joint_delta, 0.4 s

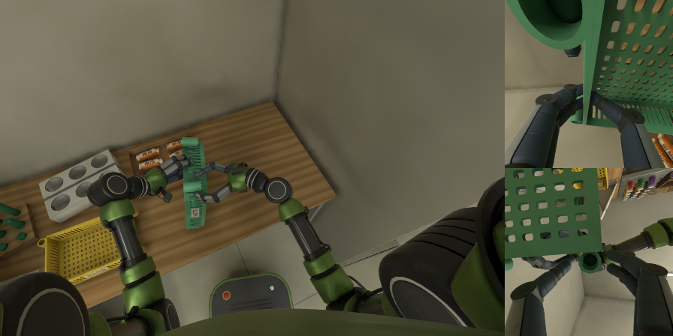R joints -20 -14 115 66 -36 -156, 419 102 364, -4 100 -8, -100 -4 1, 52, tips 0 -35 146, 12 34 147, -12 34 147. L joints 17 -7 120 38 -94 -67, 511 141 344, 54 -83 -15, -1 17 -98, 0, tips 0 6 144, 12 -7 146, -12 -7 146. Torso joints 783. Base. Camera 99 -9 972, 50 -7 -86, -14 -99 0

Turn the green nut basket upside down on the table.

R471508491479528519488t500507500i500493500m500493500 L500500501500499500500t500468477i500529482m500529483 B500500500
